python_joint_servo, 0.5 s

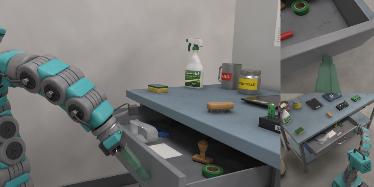R joints 53 -3 7 26 4 17 150, 374 -355 55, 55 -26 -79, -44 -90 -1, 0. Torso joints 209. Camera 103 -919 378, 41 90 -18, 91 -41 1
arm.servo_j([0.917, -0.048, 0.125, 0.451, 0.072, 0.302, 2.614])
arm.gripper.move(0.000)
torso.move(0.209)

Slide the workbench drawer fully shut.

arm.servo_j([0.798, -0.027, 0.184, 0.472, 0.107, 0.195, 2.528])
